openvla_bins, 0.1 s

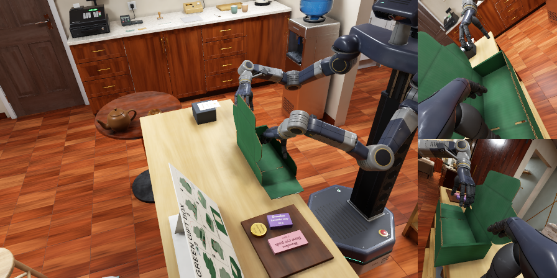R 197 -138 1476, 17 97 16, -37 21 -90, 96, tips 15 -12 123, 21 104 125, 4 107 125, -12 107 122, -28 105 102. L 278 38 1255, 5 78 63, 48 53 -70, 96, tips 16 13 122, 21 -104 125, 4 -106 126, -13 -107 122, -28 -104 102. Base. Camera 914, -7 -80 -60

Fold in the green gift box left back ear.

133 135 119 143 109 126 255 128 128 128 128 128 128 128 128 128 128 128 128 128 128 128 135 145 114 129 119 123 255 128 128 128 128 128 128 128 128 128 128 128 128 128 128 128 128 128 128
